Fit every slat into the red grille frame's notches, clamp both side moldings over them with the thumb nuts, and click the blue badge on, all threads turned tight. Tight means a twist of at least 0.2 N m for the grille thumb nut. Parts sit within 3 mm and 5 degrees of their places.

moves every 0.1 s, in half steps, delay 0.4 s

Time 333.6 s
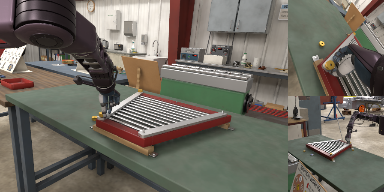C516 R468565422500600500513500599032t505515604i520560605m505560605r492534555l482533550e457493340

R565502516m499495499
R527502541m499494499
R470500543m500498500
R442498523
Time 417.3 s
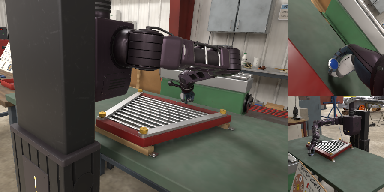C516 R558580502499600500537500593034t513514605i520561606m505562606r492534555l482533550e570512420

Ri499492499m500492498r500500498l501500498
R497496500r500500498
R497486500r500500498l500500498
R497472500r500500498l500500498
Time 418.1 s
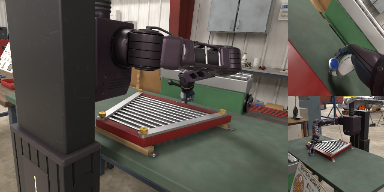C516 R558578502499600500537500593031t513517604i520560605m505560605r492534551l483533546e570512420

R463422455r500501499l500501499e512444465
R448454435
R443488428
R450510438
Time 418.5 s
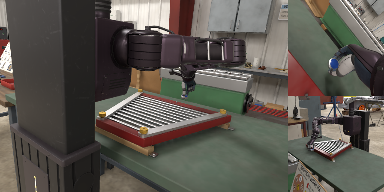C516 R558563501500600500537500593031t513517604i520560605m505560605r492533549l482533544e571505418

R465526459r500501499l500501499
R482536480
R493530495
R497516500
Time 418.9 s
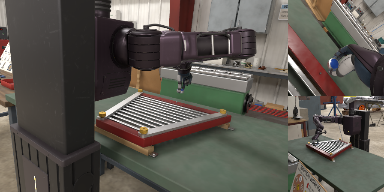C516 R548555489500600501537499593031t513517604i520560605m505560605r492534548l482534543e574498410

hold
hold
hold
R498500499
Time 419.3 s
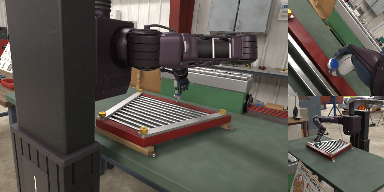C516 R545561485500600500537500593031t513517604i520560605m505560605r492535547l482535543e575501409

R498506499
R497510500
R497510500
R497510500500502500500
R498510499
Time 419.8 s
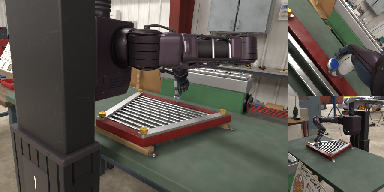C516 R545562485500600500537500593031t513517604i520560605m505560605r492535547l482535543e575502409

R498508499
R497506500
R497506500
R497506500
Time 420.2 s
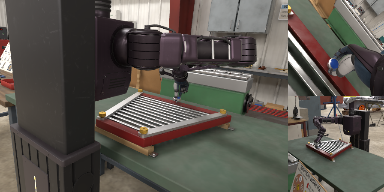C516 R545564485499600500538500592031t513517604i520560605m505560605r492535547l482535543e575503409

R497506500
R497508500
Re500498503
hold
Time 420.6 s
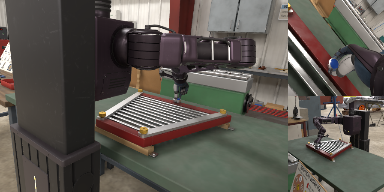C516 R545566485499600500538500592031t513517604i520560605m505560605r492535547l482535543e575504409

hold
Rt502516496r500501500
hold
Rt501512498i500495499m500495499
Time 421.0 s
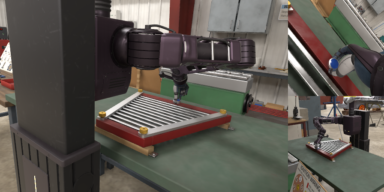C516 R545567485499600500538500592031t513517604i520560605m505560605r492535547l482535543e575505410

Rt500504500i500498500m500498500
Rt500499500i500501500m500501500r500499500
Rt500497500i499503500m500503500
Rt500495500i500505500m500505500
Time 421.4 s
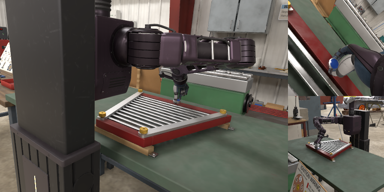C516 R545567485499600500538500592031t513517604i520560605m505560605r492536547l482535543e574505410

Ri500504500
R497500498t500498500i500504500m500503500r500500501l500500501
Rr500498502l500499503
Rt500501500r500499505l500498505
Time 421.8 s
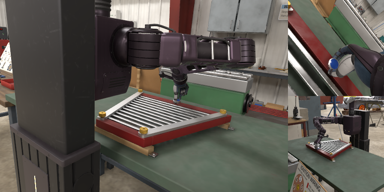C516 R545567485499600500538500592035t513514605i520562606m505562605r492535547l482535543e574505410

R497498500l500499503
R497494500r500500503
R497488500r500500502l501500501
R497484500r500500503l501499503
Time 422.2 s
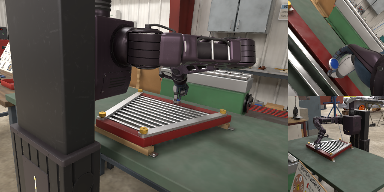C516 R545567485499600500538500592042t513511605i520566606m505566605r492534549l482534544e575505410

R497482500
R498482499
R498488499
hold
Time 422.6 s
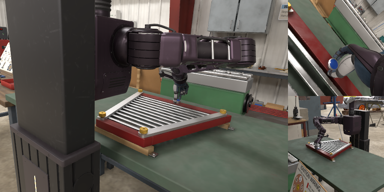C516 R545566485499600500538500592042t513512605i520566606m505566605r492534553l482533547e575504410

hold
Rt500506500i500494500m500494500
Rt500512500i500488500m500488500
Rt500512500i500487500m500488500
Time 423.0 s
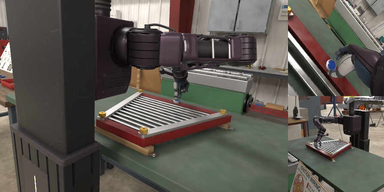C516 R545563485499600500538500592042t513512605i520566606m505566605r492534555l482532549e575503409

Rt500512500i500489500m500489500
Rt500504500
Rt500504500
Rt500503499i500497499m500497499
Rt500509497i499495498m500496498r500500499l500501499
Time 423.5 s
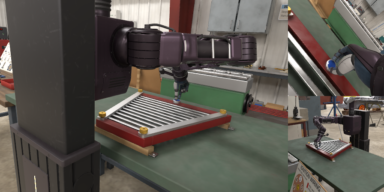C516 R545563485499600500538500592020t513523605i520555606m505555606r492534555l482532549e575503409

Rt500502500i500499500m500500499r500500501l500500501
Ri500501500m500501500
Rl500500501
Rm500501501
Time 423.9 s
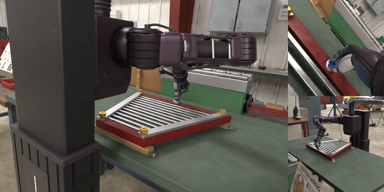C516 R545563485499600500538500592009t513528604i520550605m505549605r492534555l482532549e575503409

Rt500499500
hold
R497502500
R497506500
R497510500
R497510500
R497510500
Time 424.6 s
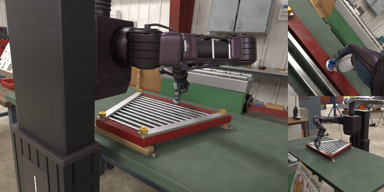C516 R545563485499600500538500592008t513529605i520550605m505550605r492534556l482533550e575503409

R497514500
R498518499
R498520499t500501500
R498524499m500501501
